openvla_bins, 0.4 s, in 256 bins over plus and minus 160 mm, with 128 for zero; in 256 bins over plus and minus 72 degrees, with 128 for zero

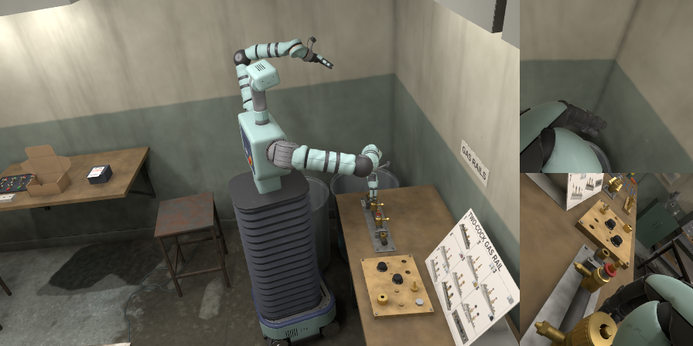R 534 112 1929, 15 84 53, -26 55 -80, 31, tips 13 17 104, 18 61 105, 3 61 105. L 350 -535 2051, 83 54 -10, -25 21 -94, 81, tips 13 10 103, 18 -89 104, 3 -89 105. Base. Camera 1287, -16 -83 -53

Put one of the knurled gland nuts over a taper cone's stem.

129 133 132 128 128 128 52 128 128 128 128 128 128 128 128 128 128 128 128 128 128 128 255 128 128 128 128 128 128 128 128 128 128 128 128
